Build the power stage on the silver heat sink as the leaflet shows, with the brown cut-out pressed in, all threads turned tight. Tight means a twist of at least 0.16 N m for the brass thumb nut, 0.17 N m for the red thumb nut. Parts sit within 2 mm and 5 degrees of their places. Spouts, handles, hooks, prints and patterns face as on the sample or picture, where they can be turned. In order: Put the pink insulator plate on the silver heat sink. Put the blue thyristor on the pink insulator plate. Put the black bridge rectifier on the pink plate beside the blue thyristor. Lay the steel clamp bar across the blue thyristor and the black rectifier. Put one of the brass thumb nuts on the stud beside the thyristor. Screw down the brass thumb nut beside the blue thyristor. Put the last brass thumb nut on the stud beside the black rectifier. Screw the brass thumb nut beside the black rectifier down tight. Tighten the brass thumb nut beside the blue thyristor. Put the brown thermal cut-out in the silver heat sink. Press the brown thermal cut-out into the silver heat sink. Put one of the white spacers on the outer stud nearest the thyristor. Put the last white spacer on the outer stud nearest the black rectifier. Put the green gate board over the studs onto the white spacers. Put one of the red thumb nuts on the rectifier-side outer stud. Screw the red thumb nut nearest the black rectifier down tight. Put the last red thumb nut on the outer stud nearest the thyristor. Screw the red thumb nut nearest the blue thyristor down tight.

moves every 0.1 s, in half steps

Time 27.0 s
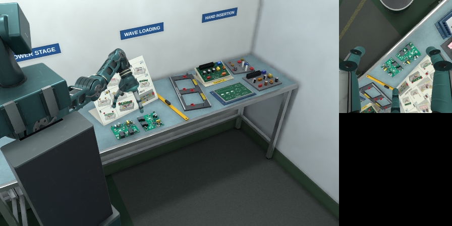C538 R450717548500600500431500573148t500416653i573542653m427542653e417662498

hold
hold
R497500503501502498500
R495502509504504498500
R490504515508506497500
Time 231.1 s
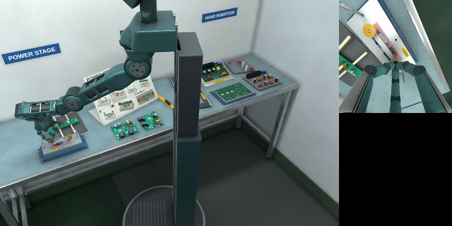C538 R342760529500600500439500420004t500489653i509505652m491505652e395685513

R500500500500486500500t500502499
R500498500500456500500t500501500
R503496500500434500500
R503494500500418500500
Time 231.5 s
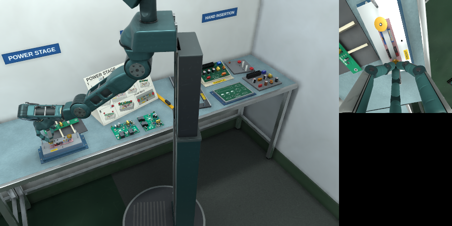C538 R342759529500600500471500404005t500490653i509505653m491505653e402694511

R500496500500400500500i500500499
R500500500501386498500
R502502501501382498500
R502502501500380500500
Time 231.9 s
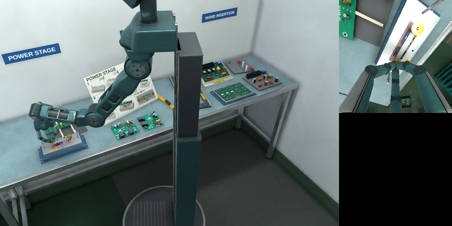C538 R342759529501600500552500415004t500490653i509505652m491505653e415707511

R502504501500380500500
R502508501502418501500
R503512503502508501500
R503514500499586502500
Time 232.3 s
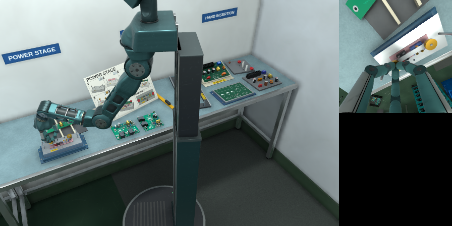C538 R342760529500600501579501439004t500490653i509505652m491505652e422712513

R503514500498618499500t500499500
R501514498500622497500
R501514498500622497500
R503512500501618498500i500500501m500500501
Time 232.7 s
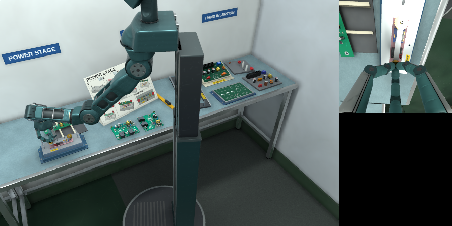C538 R342760529499600500495500400003t500490652i509505652m492505652e410702511

R500506500501604498500
R500502500500592497500t500498501
R499500502500556497500i500500501m499501501
R502496501503494497500
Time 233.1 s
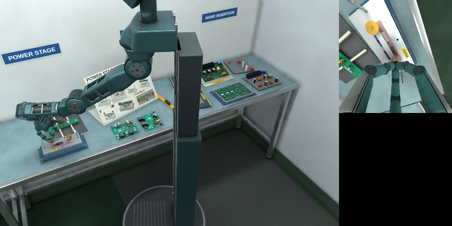C538 R342760529500600500448500415004t500489653i509505653m492505653e397688512

R502494501501444498500
R503494500500420500500t500501500m499500500
R503496500500400500500
R503500500501386498500
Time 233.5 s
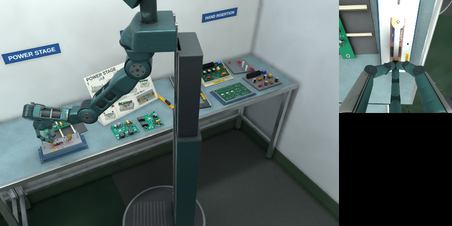C538 R342759529500600500499500400004t500490653i509505653m491505653e408701511

R502500501501382498500
R502502501500380500500
R502506501500380500500
R502508501502418501500
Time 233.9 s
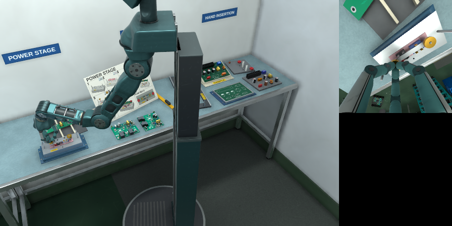C538 R342760529500600501582500443004t500490653i509505653m491505653e421711513

R502512501500510503500
R503514500497586500500
R503514500498616499500i501500500
R501514498501622498500
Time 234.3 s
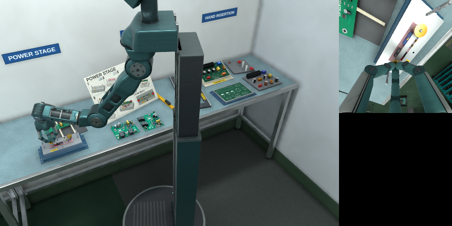C538 R343760529499600500538500407004t500490652i508505652m491505652e417708512

R500514500501622498500
R500512500500618497500
R500508500500604497500
R500504500501592498500
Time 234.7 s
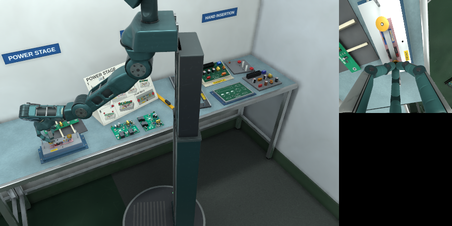C538 R342760529499600500460500408003t500490652i509505652m492505652e402695511

R499500502501556498500t500499500
R500496500500494497500
R502494501501444498500i501501500
R503494500501420498500
